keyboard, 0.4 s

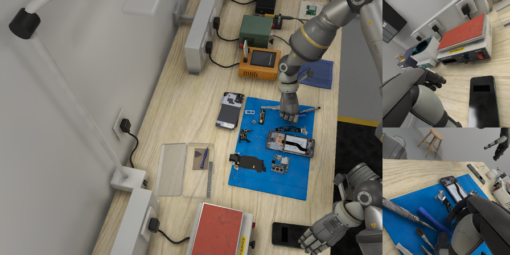R 265 1066 666, 0 100 0, 4 0 -100, 10, tips 14 23 91, 14 56 91, 5 37 63, -8 34 56, -18 33 50. L 250 949 223, 0 100 0, 86 0 51, 81, tips 13 10 103, 18 -89 104, 3 -89 105, -11 -90 102, -24 -88 86. Camera 1071, -8 85 51, 100 9 0

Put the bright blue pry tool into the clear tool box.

R> f7
